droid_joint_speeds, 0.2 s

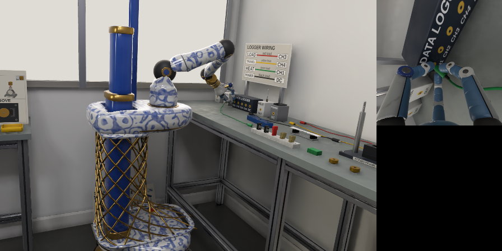R joints 14 65 65 109 56 -72 115, 621 213 898, 75 -9 -65, -65 8 -76, 14, tips 0 -20 147, 9 2 144, -15 6 147. Torso joints 525. Base. Camera -533 -1438 1190, 45 86 -23, 89 -44 7

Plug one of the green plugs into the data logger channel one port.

[-0.18, 0.06, -0.31, 0.20, -0.74, -0.39, 0.60, 1.00, 0.000, 0.000, 0.000, 0.000, 0.000, 0.000, 0.000, 0.000, 0.000, 0.000, 0.000, 0.000, 0.00]
